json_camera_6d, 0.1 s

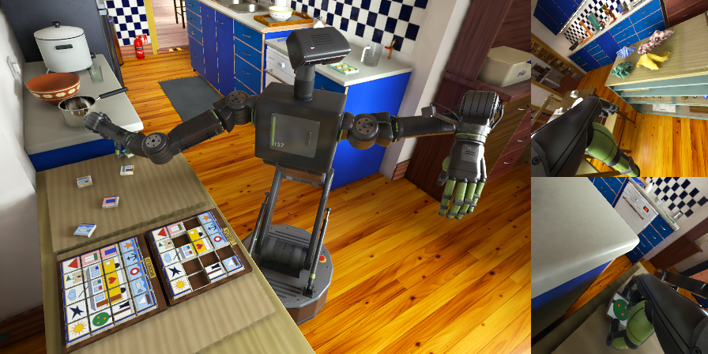R -586 -102 1376, -5 79 62, 62 -46 63, 26, tips 17 18 107, 16 76 108, 7 44 69, -10 40 61, -21 40 55. L 431 47 775, -4 78 62, 32 -58 75, 96, tips 15 12 123, 21 -106 124, 4 -106 125, -13 -107 122, -28 -104 102. Base. Camera 813, 4 -78 -62
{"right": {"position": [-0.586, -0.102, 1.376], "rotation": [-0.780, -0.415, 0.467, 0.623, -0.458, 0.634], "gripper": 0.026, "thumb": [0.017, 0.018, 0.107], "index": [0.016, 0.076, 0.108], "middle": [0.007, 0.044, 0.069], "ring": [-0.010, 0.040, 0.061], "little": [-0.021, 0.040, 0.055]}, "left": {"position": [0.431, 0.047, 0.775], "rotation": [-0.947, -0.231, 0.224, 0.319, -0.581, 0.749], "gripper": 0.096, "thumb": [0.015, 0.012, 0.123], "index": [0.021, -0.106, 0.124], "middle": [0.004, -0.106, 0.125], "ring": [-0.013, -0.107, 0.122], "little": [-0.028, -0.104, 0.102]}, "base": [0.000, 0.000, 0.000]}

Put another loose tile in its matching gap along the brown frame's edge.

{"right": {"position": [-0.586, -0.104, 1.375], "rotation": [-0.780, -0.416, 0.467, 0.623, -0.458, 0.634], "gripper": 0.011, "thumb": [0.017, 0.030, 0.104], "index": [0.018, 0.064, 0.103], "middle": [0.007, 0.044, 0.067], "ring": [-0.010, 0.040, 0.059], "little": [-0.021, 0.040, 0.053]}, "left": {"position": [0.431, 0.047, 0.775], "rotation": [-0.947, -0.232, 0.223, 0.319, -0.581, 0.749], "gripper": 0.096, "thumb": [0.015, 0.012, 0.123], "index": [0.021, -0.106, 0.124], "middle": [0.004, -0.106, 0.125], "ring": [-0.013, -0.107, 0.122], "little": [-0.028, -0.104, 0.102]}, "base": [0.000, 0.000, 0.000]}
